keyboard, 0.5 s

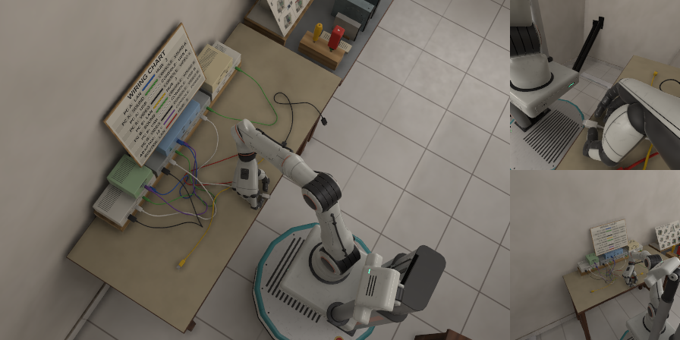R 145 1968 581, 42 89 -14, -31 0 -95, 13, tips 25 42 154, 25 91 156, 9 62 105, -14 57 94, -30 55 85. Base. Camera 1973, 5 94 33, 100 -6 0

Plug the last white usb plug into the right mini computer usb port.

> d1 f7 s1 q1 x4 thumb -1 3 1 index 0 -2 1
